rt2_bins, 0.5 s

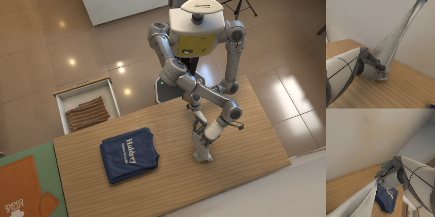R 732 -12 1205, 20 -23 -95, 61 -73 30, 0, tips 20 57 130, 29 61 137, 7 50 131, -11 51 132. L 620 -28 971, 67 -41 -62, -55 -83 -4, 0, tips 18 -45 135, 30 -54 136, 7 -55 135, -11 -51 132. Base. Camera 959 -260 2459, -33 3 -94, 7 100 0

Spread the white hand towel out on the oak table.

0 132 112 147 120 121 155 255 129 128 128 128 128 128 127 128 128 128 128 128 107 160 168 149 138 95 255 128 127 128 128 128 128 128 128 128 128 128 128 128 128 128
